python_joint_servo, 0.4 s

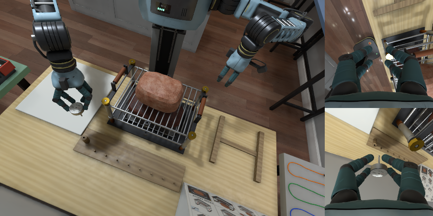R joints 111 46 -114 83 99 -64 -73, 613 -254 238, 32 10 -94, -30 95 -1, 15, tips 19 -18 129, 19 14 128, -19 27 131, -19 -27 131. L joints 88 70 -72 122 -82 104 24, 394 267 272, 0 0 -100, 88 -48 0, 28, tips 18 22 131, 19 -22 131, -19 -23 132, -19 22 131. Torso joints 703. Base. Camera 858 11 744, -50 4 -87, -15 98 13
right.servo_j([1.935, 0.802, -1.994, 1.441, 1.736, -1.124, -1.282])
right.gripper.move(0.015)
right.move_thumb(0.019, -0.018, 0.129)
right.move_index(0.019, 0.014, 0.128)
right.move_middle(-0.019, 0.027, 0.131)
right.move_ring(-0.019, -0.027, 0.131)
left.servo_j([1.543, 1.220, -1.263, 2.121, -1.427, 1.814, 0.422])
left.gripper.move(0.028)
left.move_thumb(0.018, 0.022, 0.131)
left.move_index(0.019, -0.022, 0.131)
left.move_middle(-0.019, -0.023, 0.132)
left.move_ring(-0.019, 0.022, 0.131)
torso.move(0.703)
base.move(0.000, 0.000, 0.000)

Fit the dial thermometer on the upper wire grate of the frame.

right.servo_j([2.137, 0.867, -1.943, 1.747, 1.774, -1.300, -1.053])
right.move_middle(-0.019, 0.014, 0.128)
right.move_ring(-0.019, -0.014, 0.128)
left.move_thumb(0.018, 0.023, 0.131)
left.move_ring(-0.019, 0.023, 0.131)
